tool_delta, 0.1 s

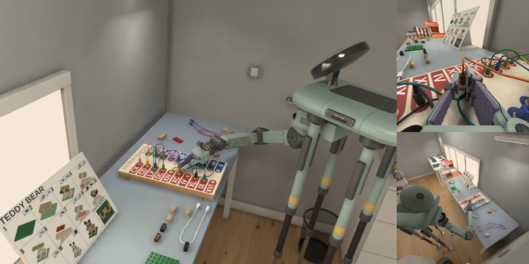R -12 904 1331, -72 24 -65, -67 -1 74, 11. Base. Camera 1749, 3 47 88, 100 -7 0

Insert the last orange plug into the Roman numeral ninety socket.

R488500504500497500489 B500500500
